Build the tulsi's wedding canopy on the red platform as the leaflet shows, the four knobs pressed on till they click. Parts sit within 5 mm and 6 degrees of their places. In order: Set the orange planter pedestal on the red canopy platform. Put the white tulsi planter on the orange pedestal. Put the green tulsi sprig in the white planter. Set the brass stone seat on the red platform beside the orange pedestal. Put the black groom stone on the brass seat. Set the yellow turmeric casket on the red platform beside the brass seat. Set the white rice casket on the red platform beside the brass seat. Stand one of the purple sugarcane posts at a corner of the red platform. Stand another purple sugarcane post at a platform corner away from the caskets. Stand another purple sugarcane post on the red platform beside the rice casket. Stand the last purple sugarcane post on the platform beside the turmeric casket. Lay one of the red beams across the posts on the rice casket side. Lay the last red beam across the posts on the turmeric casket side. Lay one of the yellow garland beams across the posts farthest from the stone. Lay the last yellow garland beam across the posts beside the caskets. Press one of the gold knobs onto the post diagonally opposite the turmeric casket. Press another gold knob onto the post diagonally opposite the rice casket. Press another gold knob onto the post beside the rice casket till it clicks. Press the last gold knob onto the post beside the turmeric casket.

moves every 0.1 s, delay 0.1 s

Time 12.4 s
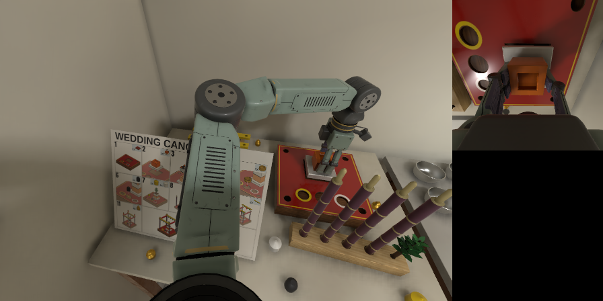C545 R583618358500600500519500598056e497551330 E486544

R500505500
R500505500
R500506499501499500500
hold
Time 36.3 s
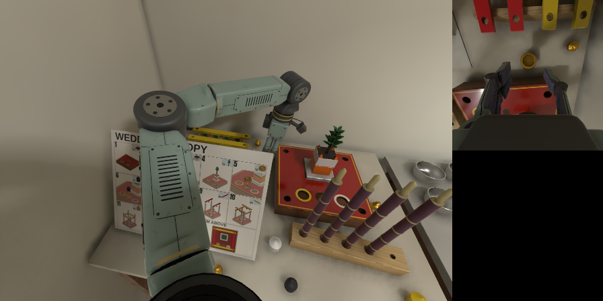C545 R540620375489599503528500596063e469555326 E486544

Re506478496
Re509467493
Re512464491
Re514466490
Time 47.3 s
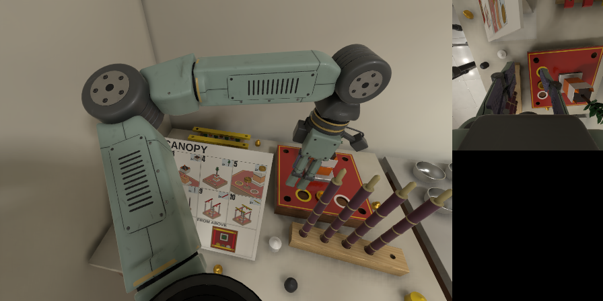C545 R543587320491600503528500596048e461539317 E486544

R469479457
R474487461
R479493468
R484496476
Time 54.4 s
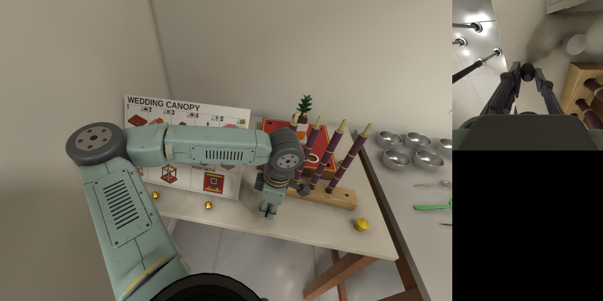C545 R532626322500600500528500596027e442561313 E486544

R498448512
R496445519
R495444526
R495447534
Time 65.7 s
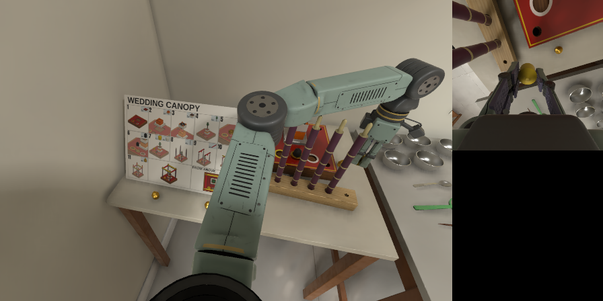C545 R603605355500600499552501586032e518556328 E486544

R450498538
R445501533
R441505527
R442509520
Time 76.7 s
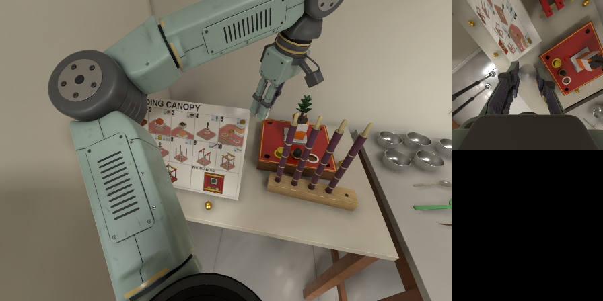C545 R526563354483597517572500569032e457533311 E486544

B501500500
B505496500
B511490500
B520482500
B527475500
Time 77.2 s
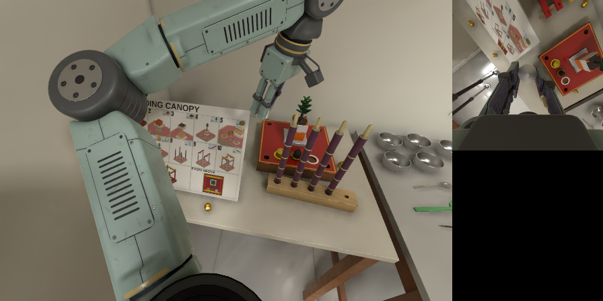C545 R526563355484597517572500569032e457533312 E486544

B534468500
B538464501
B542461501
B545459500
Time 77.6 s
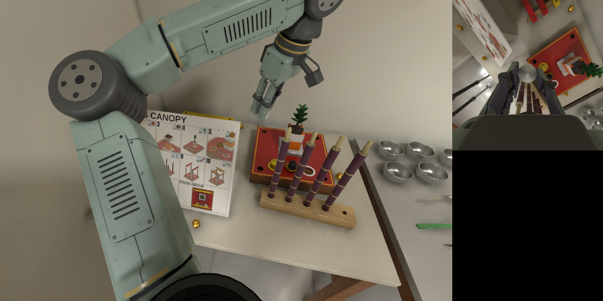C545 R526563354483597517572500569032e457533312 E486544

B546458500
B543460500
B540463501
B535467500
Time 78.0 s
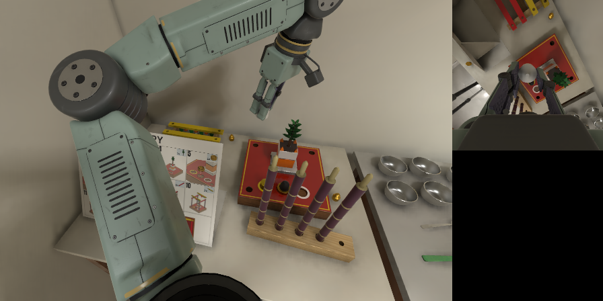C545 R526563354483597517572500569032e457532311 E486544

B531472500
B524478500
B515486500
B507494500
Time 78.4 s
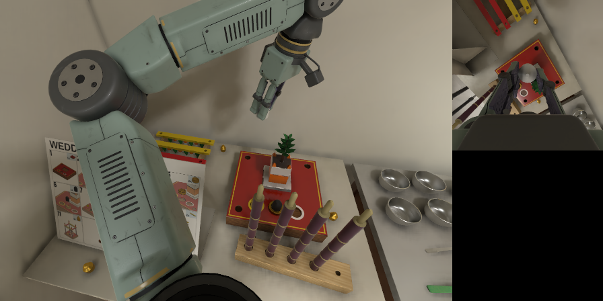C545 R525563354483597517572501569032e456532311 E486544

hold
hold
hold
hold
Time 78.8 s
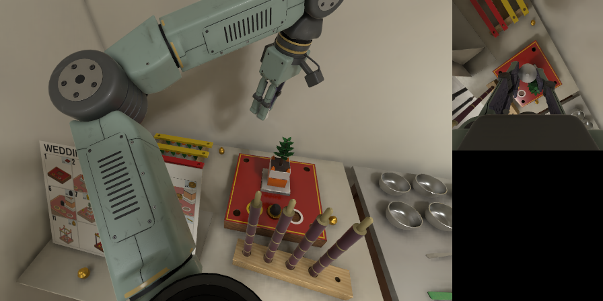C545 R526563354483597517572500569032e457532311 E486544

hold
hold
R500504491500499500500
R501509482500498500500
R502514474500496500500
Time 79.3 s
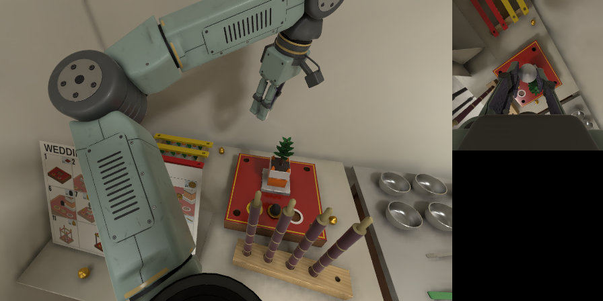C545 R526564353483597517572500570032e456533311 E486544

R504518469500494500500
R507524462500492500500
R511528459500490499500
R516533461499489500500
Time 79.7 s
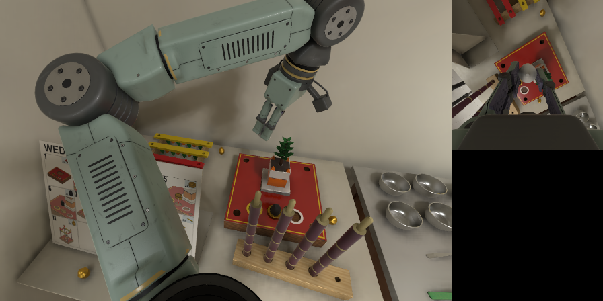C545 R527571341482597517566499575032e453533310 E486544

R521535466499488500500
R526538472499487499500
R529540477499487499500e527511520
R530542481500487499500e531522527
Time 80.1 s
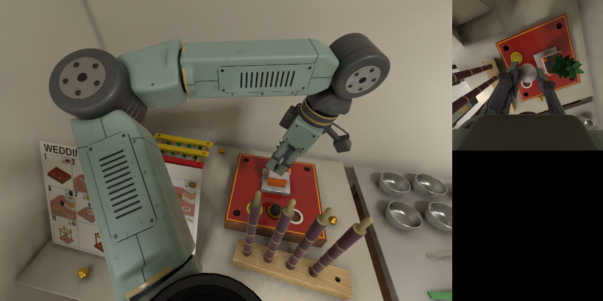C545 R536586326479597513552500585032e458532312 E486544

R528543483500488499500e531520523
R524543485500489499500e528514517
R520543486500490499500e525514514
R515538490500493499500
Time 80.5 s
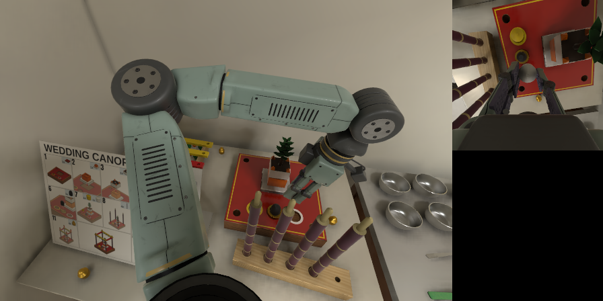C545 R547604318477597509536500593032e471539322 E486544

R510532493500495499500
R505523496
R502514498500499500500
R501507500500499500500
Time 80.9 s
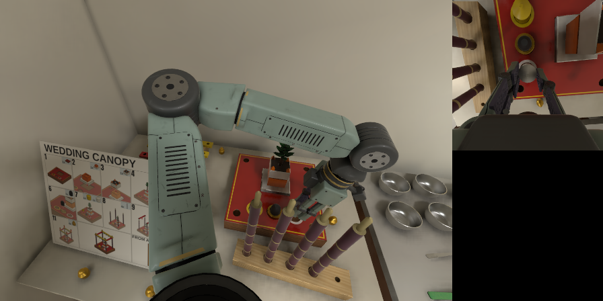C545 R552618315477597507528500596032e478545325 E486544

R500503500
R500501500
hold
hold
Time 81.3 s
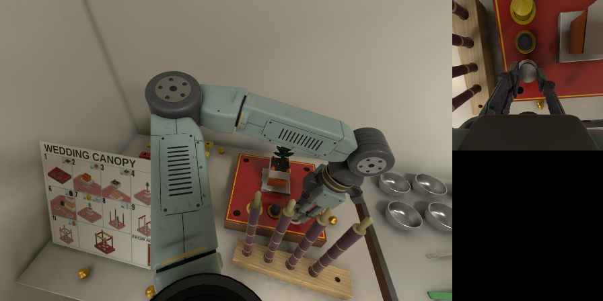C545 R552620315477597507528500596032e478545326 E486544

R500501500
R500502500
R501504500
R501504499
R501505499
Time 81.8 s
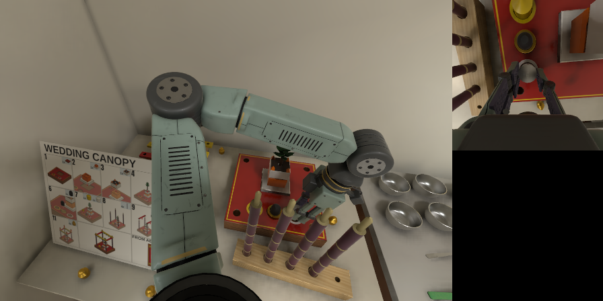C545 R552621315477597507528500596032e478546326 E486544

R500505500
R500506501
R500506500
R500506500
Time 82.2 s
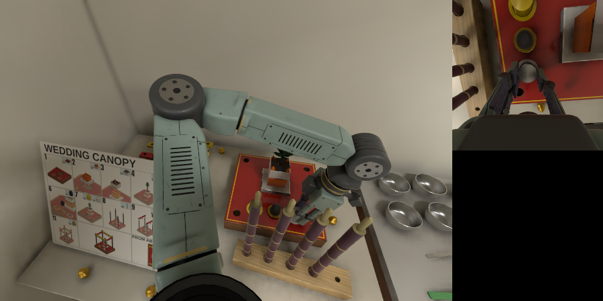C545 R552623315477597507528500596032e479547327 E486544

R501506500
R501505500
hold
hold
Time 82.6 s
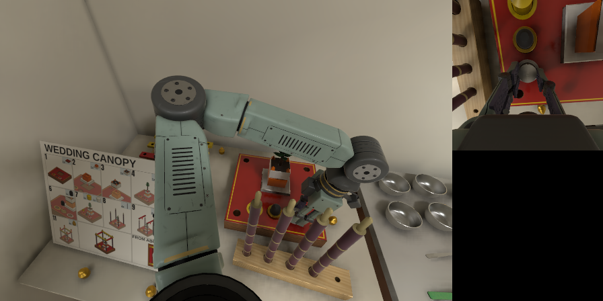C545 R552625315477597506528500596032e479548327 E486544

R501501500
R501501500500500499518
R501500500
hold
hold
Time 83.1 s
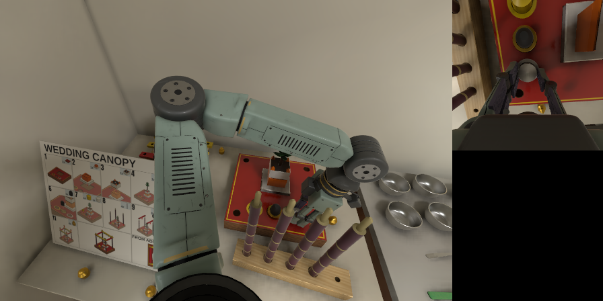C545 R552625315477597506528500596040e479548327 E486544

R499500500
hold
R500499500
R500492500
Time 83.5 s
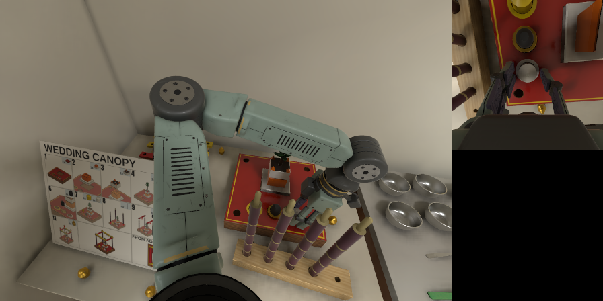C545 R552625315478597506528500596050e479548327 E486544

R500483500
R499473499500502499500
R499465499500503497490
R498456498499504496500
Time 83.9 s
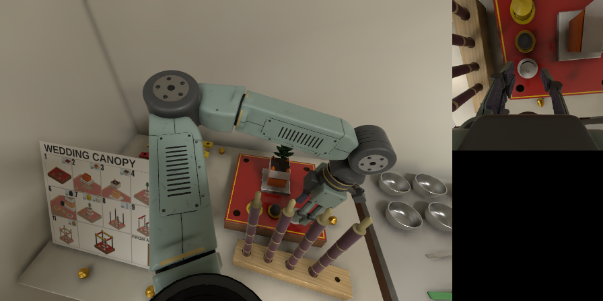C545 R552616315479598507530500596050e477545326 E486544

R497450496498506495500
R495445494497507494500
R493443492497508494500
R491442490497508494500
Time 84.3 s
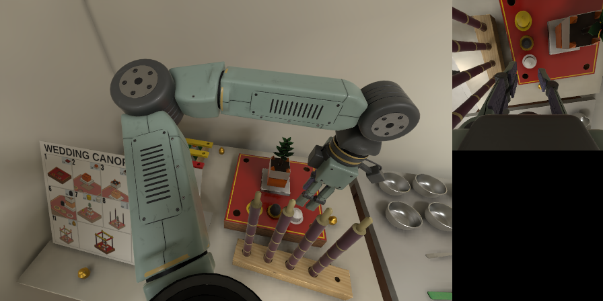C545 R550595313488599506537499593040e470539321 E486544

R490443487497508493500
R488444484496508494500
R486445480496507495500
R480449475497505497500
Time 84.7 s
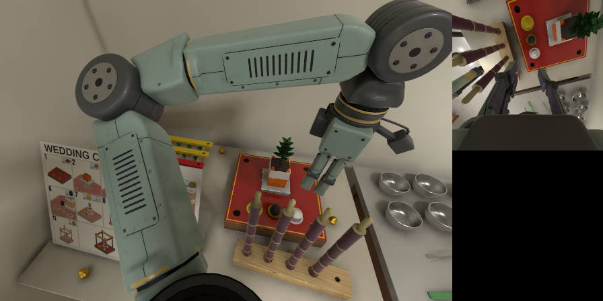C545 R546571307498600502548499588040e462535315 E486544

R472454470498503498500
R463470471
R456485475
R456499482
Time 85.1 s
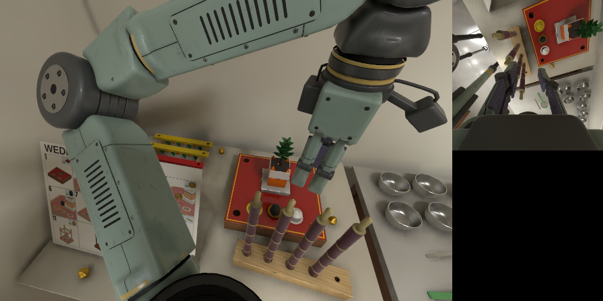C545 R533555295501600501551499586040e454532309 E486544

R462506488e464511477
R472509493e471508479
R483507496e482506487
R492505498
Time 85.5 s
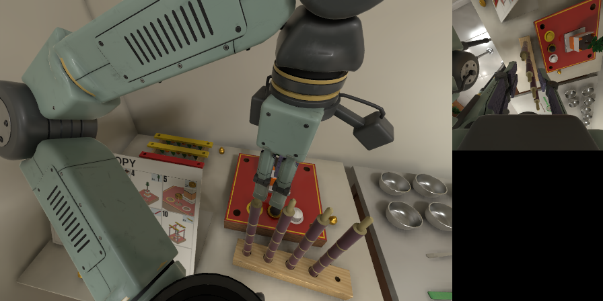C545 R519557291501600501551499586040e440536301 E486544

R497503500
R499502500
hold
hold
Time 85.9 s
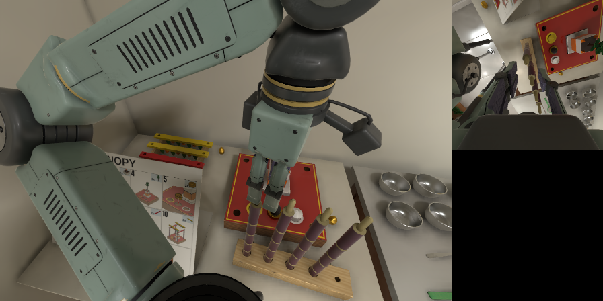C545 R518558290501600500551500586040e438538300 E486544

hold
R498510500e493500493
R497520500e486501486
R496524501e486506489
R496524501e490511495
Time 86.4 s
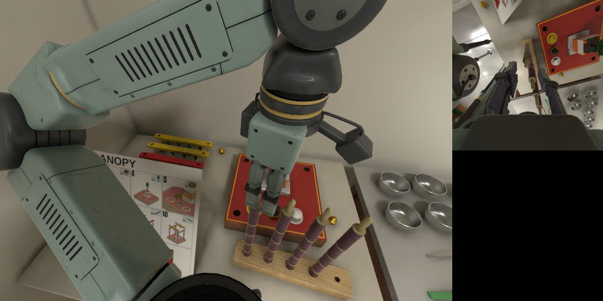C545 R517562290500600500551500586040e435538297 E486544

R497523502
R497522501
R497521501e492505492
R498520501e490498486
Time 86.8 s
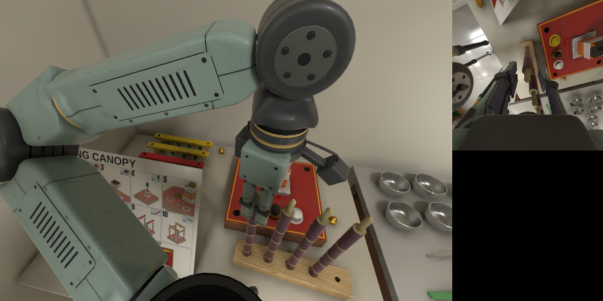C545 R516572291500600500551500586040e431543296 E486544

R498518501e492500489
R498516501e495505495
R498514501e496507498
R499511501
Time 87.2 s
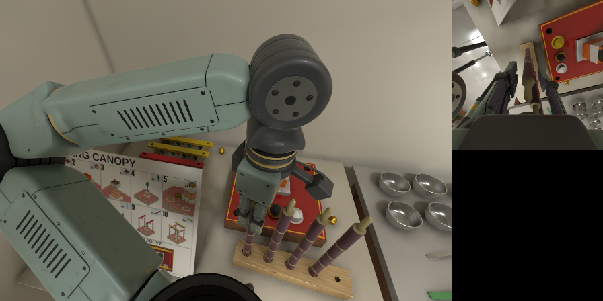C545 R515579291500600500551500586040e428543292 E486544

R500507500
hold
hold
R500499500500500500471
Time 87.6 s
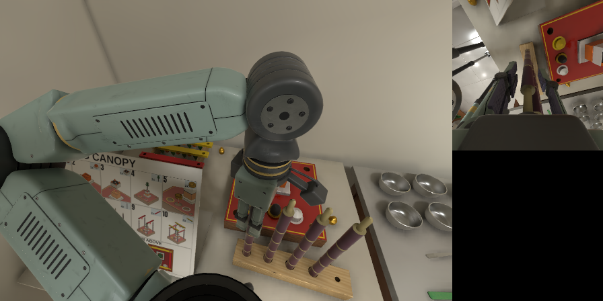C545 R515583292500600500551500586040e427545292 E486544

hold
hold
hold
hold
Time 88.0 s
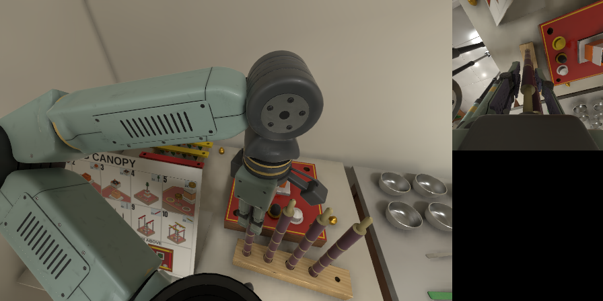C545 R515582292500600500551500586024e427545292 E486544

hold
hold
hold
hold
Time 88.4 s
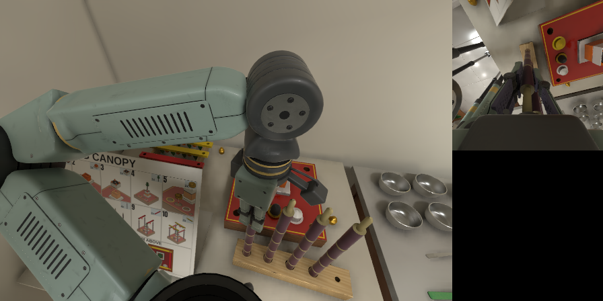C545 R515582292500600500551500586018e427545292 E486544

hold
R500494500
R500487500
R500483500
R500482500
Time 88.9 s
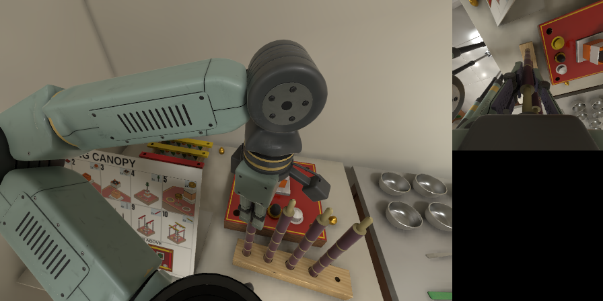C545 R515579292501600500551500586018e428544292 E486544

R500477501
R502471502
R507464507
R514462514
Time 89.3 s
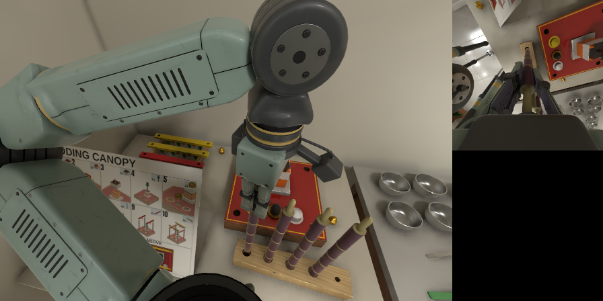C545 R515569292501600500551500586018e430540292 E486544

R526465526
R537473536
R543485542
R546493545501501500500
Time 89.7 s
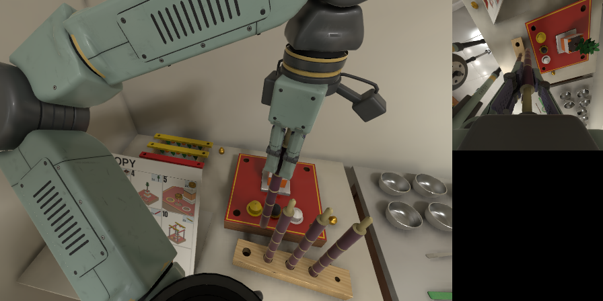C545 R527555304500600499551501586018e441529297 E486544

R548501546e548500535
R549505545e549506535
R549510544
R547510543
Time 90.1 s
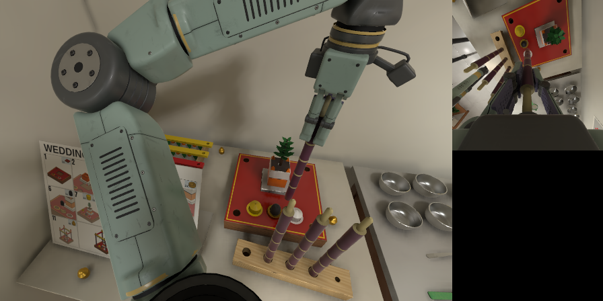C545 R546555322499600499552501585018e461527310 E486544

R544511547
R540511552
R533512553
R528513550
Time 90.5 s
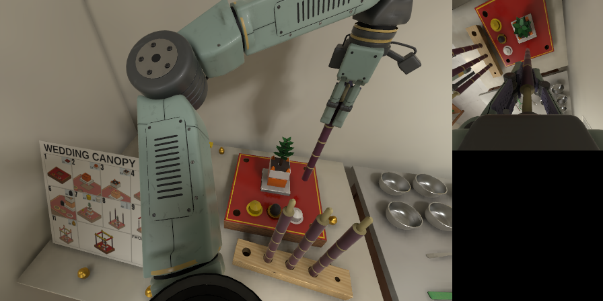C545 R564559342499600499552501585018e480528318 E486544

R523516542
R517518532
R510517521
R505514510
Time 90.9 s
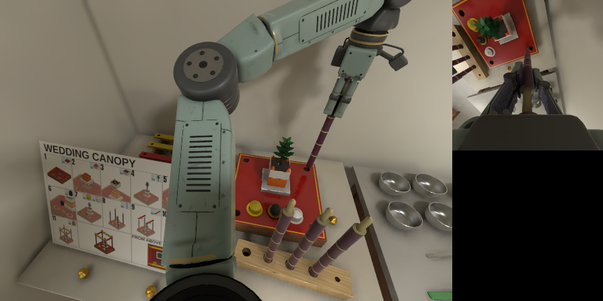C545 R572566358500600499552501586018e494533323 E486544

R502510504
R501505501
hold
R499501500
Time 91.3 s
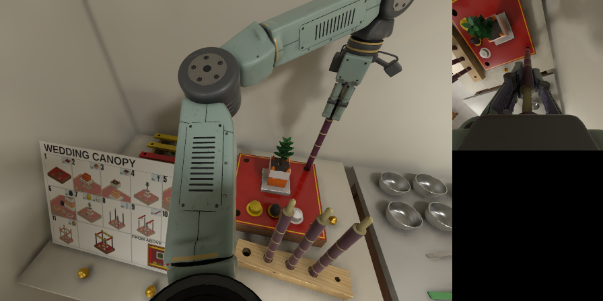C545 R573569360500600500552500585018e495535324 E486544

hold
R500500500
hold
hold
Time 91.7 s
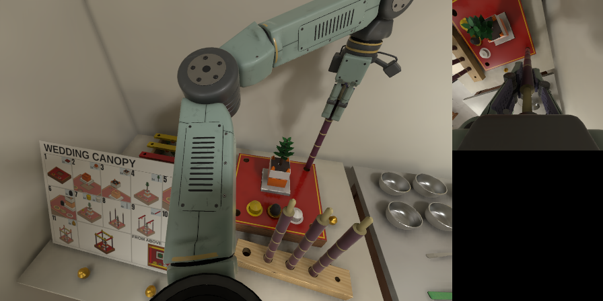C545 R573569360500600500552500585018e495535324 E486544

hold
R500501500
R500503500
R500504500
R500504500
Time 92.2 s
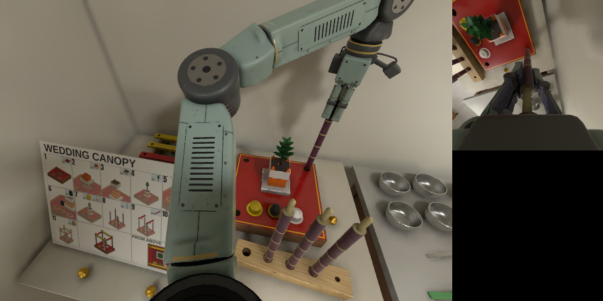C545 R573570360500600500552500585018e495536324 E486544

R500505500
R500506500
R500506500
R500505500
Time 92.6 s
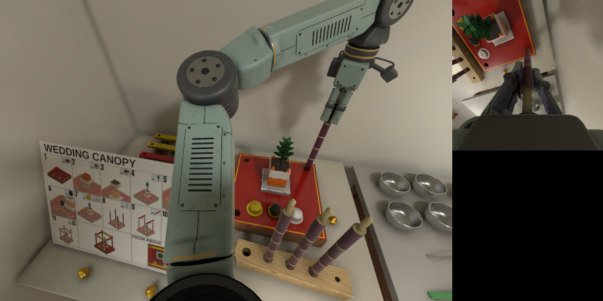C545 R573572360500600500552500586018e494537324 E486544

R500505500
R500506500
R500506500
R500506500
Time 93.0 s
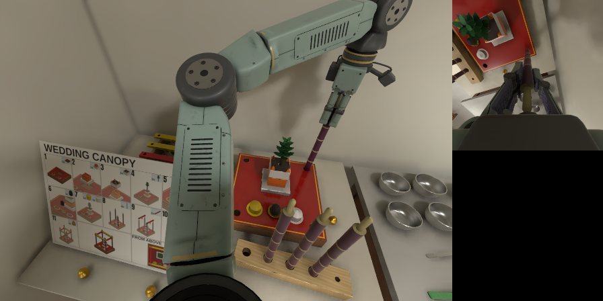C545 R573575360500600500552500585018e494538325 E486544

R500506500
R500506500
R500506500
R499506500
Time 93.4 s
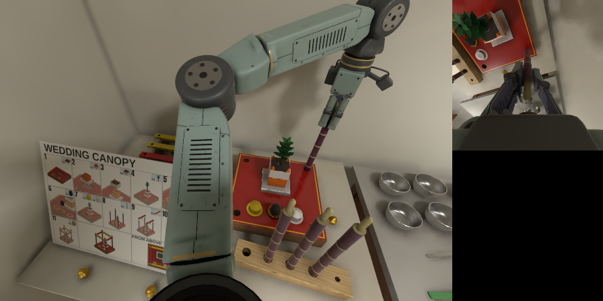C545 R573577360500600500552500585018e493539325 E486544

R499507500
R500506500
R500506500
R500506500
